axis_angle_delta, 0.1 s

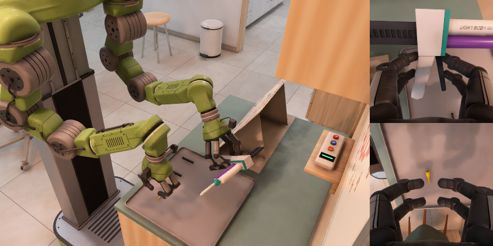R 425 -82 820, -1 6 -100, 100 -6 -1, 20, tips 19 -18 131, 18 18 130, -18 18 130, -18 -18 130. L 575 90 882, 57 -20 -80, -22 -97 8, 34, tips 18 22 144, 18 -27 147, -18 -36 147, -18 30 145. Base. Camera 850 -582 1597, -43 66 -61, 83 55 0

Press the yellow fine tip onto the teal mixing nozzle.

right position: -0.7 0.1 -0.4; rotation: -0.70 -0.11 0.71 4.6; gripper: 2.1; thumb: 0.0 0.0 0.1; index: 0.0 0.1 0.0; middle: 0.0 0.1 0.0; ring: 0.0 -0.1 0.0
left position: 0.0 0.0 0.1; rotation: -0.52 -0.85 -0.03 0.1; gripper: 1.9; thumb: 0.0 -2.6 -1.3; index: -0.1 4.2 -1.9; middle: -0.1 4.5 -1.8; ring: -0.1 -3.8 -1.6
base: 0.0 0.0 0.0
